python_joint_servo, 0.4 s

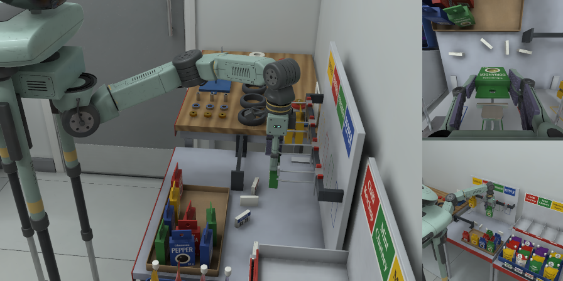R joints -29 106 80 73 77 104 133, 805 -90 224, -1 0 -100, 0 100 0, 63. Torso joints 614. Base. Camera 767 -1146 918, -11 85 -52, 99 12 0
arm.servo_j([-0.512, 1.847, 1.398, 1.272, 1.340, 1.818, 2.325])
arm.gripper.move(0.063)
torso.move(0.614)
base.move(0.000, 0.000, 0.000)

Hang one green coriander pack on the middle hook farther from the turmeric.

arm.servo_j([-0.431, 1.841, 1.433, 1.106, 1.379, 1.816, 2.420])
arm.gripper.move(0.059)
